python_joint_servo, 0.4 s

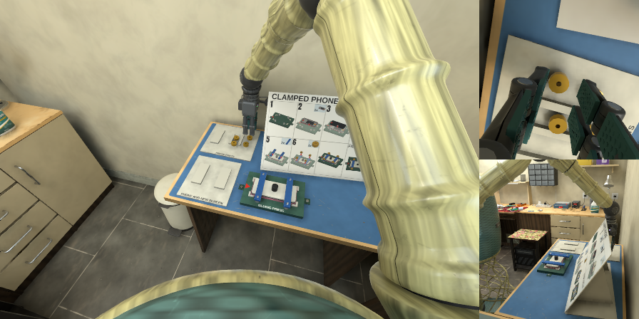R joints 127 -9 9 80 -3 -48 119, 862 -46 71, -1 -1 -100, -97 26 1, 33. Torso joints 553. Base. Head 0 46. Camera 132 0 622, 70 0 -72, 0 -100 0
arm.servo_j([2.224, -0.154, 0.159, 1.395, -0.050, -0.835, 2.085])
arm.gripper.move(0.033)
torso.move(0.553)
base.move(0.000, 0.000, 0.000)
head.move(0.000, 0.798)

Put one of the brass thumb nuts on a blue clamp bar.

arm.servo_j([2.213, -0.156, 0.154, 1.397, -0.053, -0.815, 2.082])
